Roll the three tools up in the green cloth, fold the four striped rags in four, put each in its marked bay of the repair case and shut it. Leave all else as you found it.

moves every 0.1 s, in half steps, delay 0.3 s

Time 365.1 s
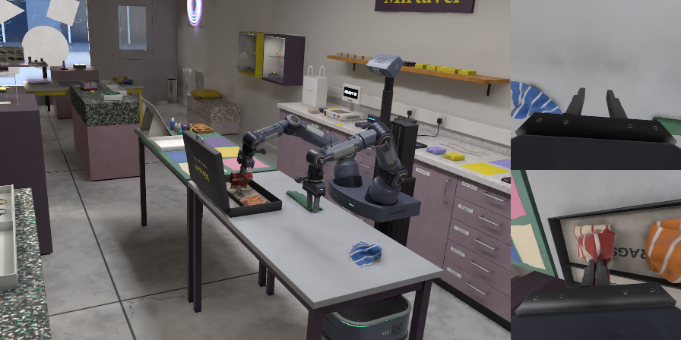C518 R490702875480589542538546420003e555639909 L568697742500600500457500590040e639617770

R514534477500500500500
R513534479492500497500
R513536479484500493500
R511534481479500489500
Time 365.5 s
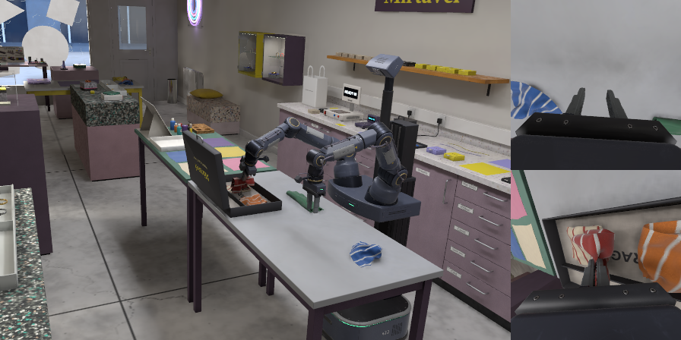C518 R493708870478585547536552423003e554641903 L568697742500600500457500590040e639617770

R509534481473500486500e488526525
R509530485473500488500e488524529
R509526489477500490500
R507518490481498491500
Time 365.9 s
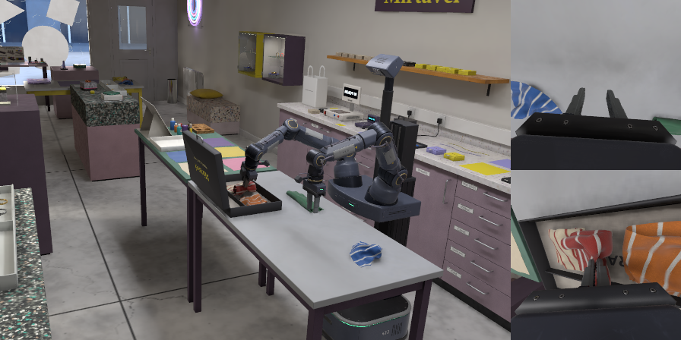C518 R495716866483592537539540417003e553645904 L568697742500600500457500590040e639617770

R507514492484500493500
R504508496490500497500
hold
hold
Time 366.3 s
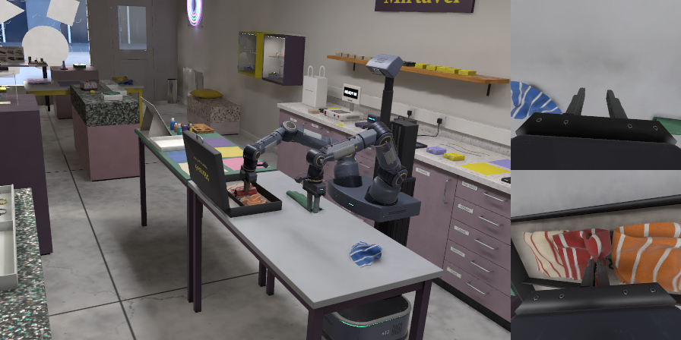C518 R496721863490597521542523412003e551648909 L568697742500600500457500590040e639617769

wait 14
R500500502496500498500
R500504504490500493500
R500508504485500491500
R500510506481500491500
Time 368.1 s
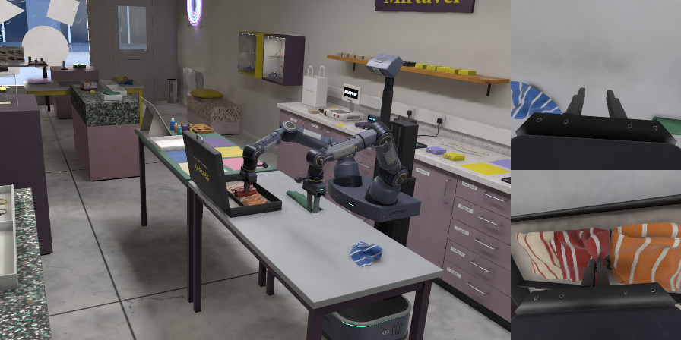C518 R497722862491598518542521412003e551649911 L568697742500600500457500590040e639617769

R500512506479500491500
R499514508481500491500
R500516506486500493500
R500516506494500498500
